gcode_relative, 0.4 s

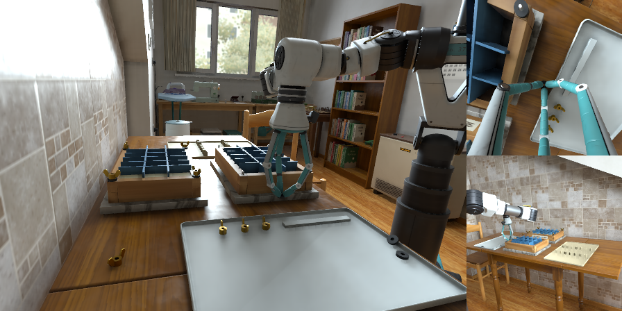R 578 -357 52, 1 0 -100, 82 58 0, 7, tips 0 -10 198, 9 5 199, -8 5 199. Base. Camera 1143 -177 288, -85 -47 -26, -49 87 5

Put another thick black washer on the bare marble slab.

G91 G1 X0.2 Y-75.8 Z40.0 A0.0 B0.0 C0.0 S0.1
